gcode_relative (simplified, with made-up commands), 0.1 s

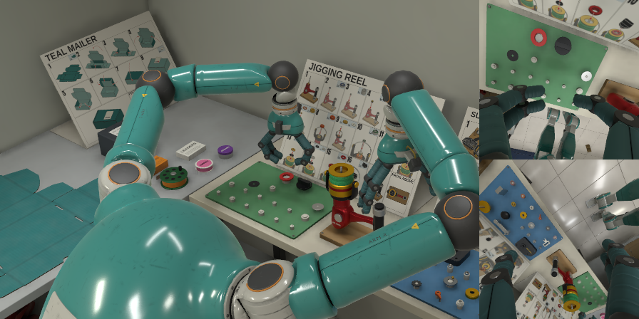R 482 -156 254, 1 0 -100, -90 43 0, 126, tips 0 -75 146, 12 74 147, -12 74 147. L 556 260 122, 0 0 -100, 38 -93 0, 38, tips 0 28 130, 12 -27 131, -12 -27 131. Base. Camera -536 -1011 1153, 51 69 -52, 77 -63 -8

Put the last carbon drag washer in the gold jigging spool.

T2 G91 G1 X-0.6 Y20.3 Z-12.0 A0.0 B0.0 C-2.9 S38.3
